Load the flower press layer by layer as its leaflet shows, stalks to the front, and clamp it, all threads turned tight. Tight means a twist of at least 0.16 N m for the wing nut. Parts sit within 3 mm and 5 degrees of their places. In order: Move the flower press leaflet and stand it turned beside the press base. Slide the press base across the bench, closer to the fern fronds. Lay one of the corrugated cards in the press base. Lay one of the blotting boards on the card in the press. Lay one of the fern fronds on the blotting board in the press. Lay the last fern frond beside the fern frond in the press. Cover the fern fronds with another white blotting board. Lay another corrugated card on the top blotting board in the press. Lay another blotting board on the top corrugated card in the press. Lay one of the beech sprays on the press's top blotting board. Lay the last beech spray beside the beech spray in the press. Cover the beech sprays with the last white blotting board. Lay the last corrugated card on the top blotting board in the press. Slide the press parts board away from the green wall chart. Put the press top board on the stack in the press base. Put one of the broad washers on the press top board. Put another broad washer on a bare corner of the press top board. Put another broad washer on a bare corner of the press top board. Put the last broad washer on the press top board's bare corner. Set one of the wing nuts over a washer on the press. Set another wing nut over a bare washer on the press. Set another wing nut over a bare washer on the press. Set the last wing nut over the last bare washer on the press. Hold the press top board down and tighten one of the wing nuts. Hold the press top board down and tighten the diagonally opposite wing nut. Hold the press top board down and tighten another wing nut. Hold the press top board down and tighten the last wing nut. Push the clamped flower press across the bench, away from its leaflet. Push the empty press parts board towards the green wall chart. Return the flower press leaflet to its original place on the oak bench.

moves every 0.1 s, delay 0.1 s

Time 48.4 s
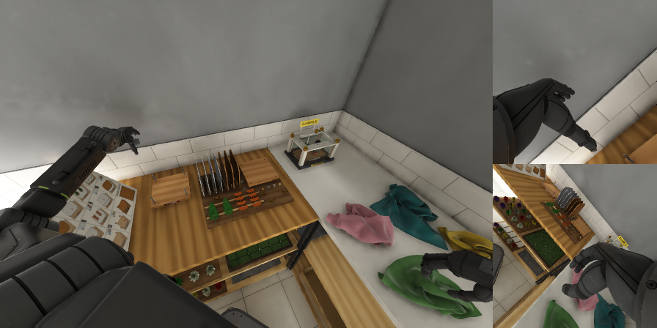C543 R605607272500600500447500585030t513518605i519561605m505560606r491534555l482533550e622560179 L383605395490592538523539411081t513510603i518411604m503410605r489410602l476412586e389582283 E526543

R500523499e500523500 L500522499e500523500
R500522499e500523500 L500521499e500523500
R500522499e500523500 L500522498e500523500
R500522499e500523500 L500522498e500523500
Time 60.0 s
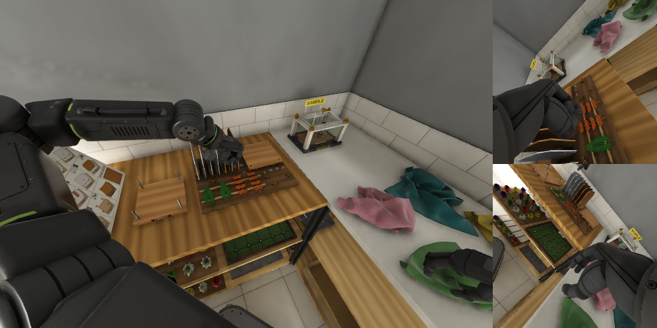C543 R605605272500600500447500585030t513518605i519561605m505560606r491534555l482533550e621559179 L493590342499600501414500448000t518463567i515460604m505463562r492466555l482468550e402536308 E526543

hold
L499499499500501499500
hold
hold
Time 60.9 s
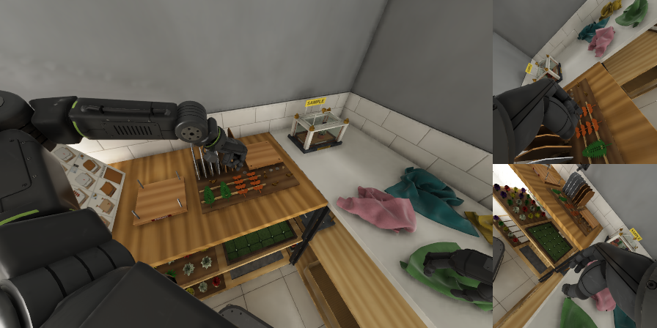C543 R605605272500600500447500585030t513518605i519561605m505560606r491534555l482533550e622559181 L494590341500600500413500450000t518463567i515460604m505463562r492466555l482468550e402536308 E526543

B509496538
B511495548
B513494557
B514493564
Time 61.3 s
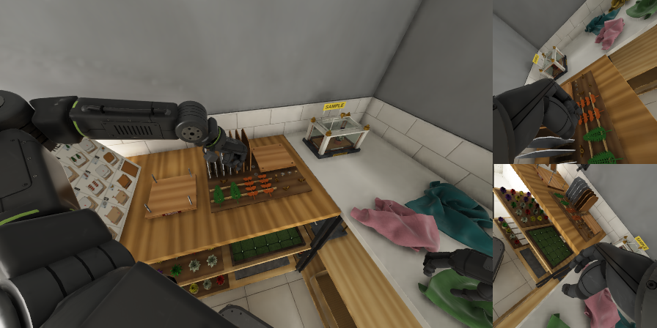C543 R605605272500600500447500585030t513518605i519561605m505560606r491534555l482533550e623559183 L494590341500600500413500450000t518463567i515460604m505463562r492466555l482468550e401536307 E526543

B516492569
B517492573
B517492576
B518492577
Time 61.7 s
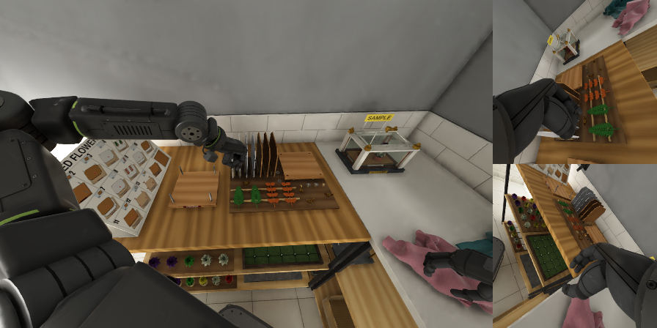C543 R605605272500600500447500585030t513518605i519561605m505560606r491534555l482533550e623559184 L494590341500600500413500450000t518463567i515460604m505463562r492466555l482468550e401536306 E526543

B518492576
B517492574
L499500499 B515493569
B514493563
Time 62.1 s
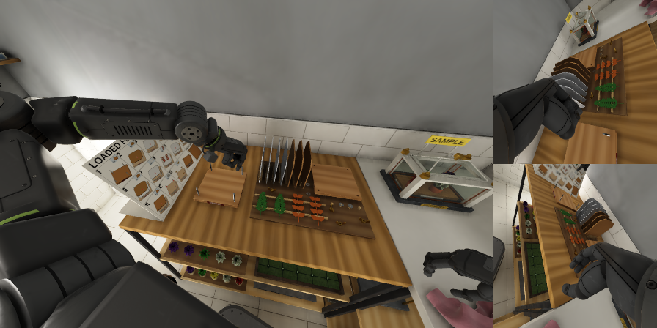C543 R605605272500600500447500585030t513518605i519561605m505560606r491534555l482533550e623559183 L494590341500600500413500450000t518463567i515460604m505463562r492466555l482468550e401536306 E526543

B513494555
B511495547
B508496537
B506497526
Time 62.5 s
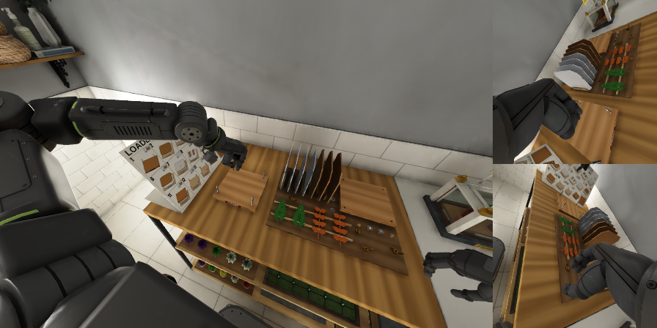C543 R605605272500600500447500585030t513518605i519561605m505560606r491534555l482533550e622559181 L494590341500600500413500450000t518463567i515460604m505463562r492466555l482468550e402536307 E526543

B504498515
hold
hold
hold
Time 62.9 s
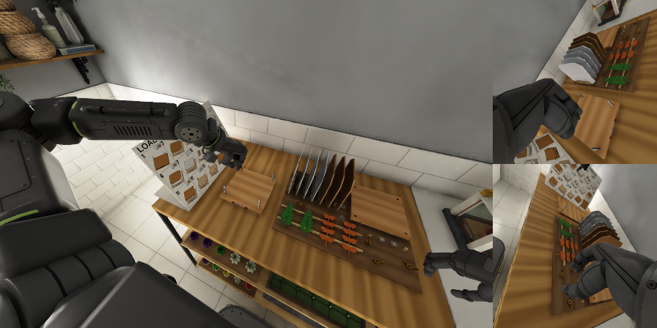C543 R605605272500600500447500585030t513518605i519561605m505560606r491534555l482533550e621559179 L494590341500600500413500450000t518463567i515460604m505463562r492466555l482468550e402536308 E526543

hold
hold
Lt500500501i499498501
Lt500499509i499488503m500500507
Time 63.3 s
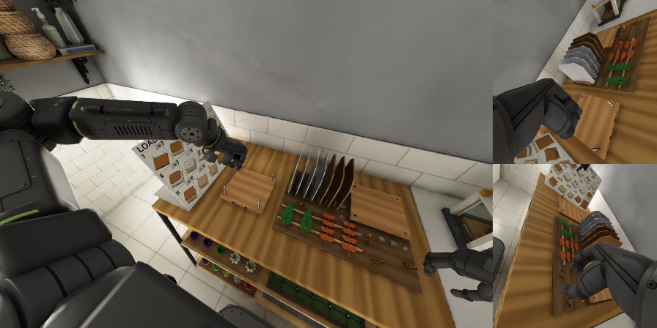C543 R605605272500600500447500585030t513518605i519561605m505560606r491534555l482533550e621559179 L494590341500600500413500450000t518463567i515460604m505463562r492466555l482468550e403536308 E526543

Lt498511528i500475504m499492525
Lt496534536i503462501m499468540
Lt496543527i505463498m500449534
Lt497536510i505476496m501461518
